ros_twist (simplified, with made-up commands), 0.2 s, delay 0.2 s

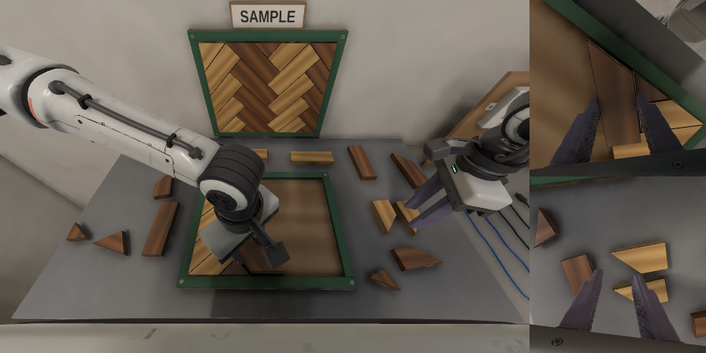R 350 -345 103, 0 0 -100, 97 -26 0, 40. L 282 37 67, 0 0 -100, -71 71 0, 48. Base. Head 0 52. Camera 146 0 499, 62 0 -78, 0 -100 0

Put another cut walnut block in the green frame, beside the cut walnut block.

right_twist: {linear: {x: 0.000, y: 0.000, z: 0.000}, angular: {x: 0.00, y: 0.00, z: 0.00}}
right_gripper: {position: 0.040}
left_twist: {linear: {x: -0.003, y: 0.006, z: -0.042}, angular: {x: 0.14, y: 0.14, z: 0.00}}
left_gripper: {position: 0.039}
cmd_vel: {linear: {x: 0.000, y: 0.000}, angular: {z: 0.00}}
head: {pan: 0.00, tilt: 0.00}
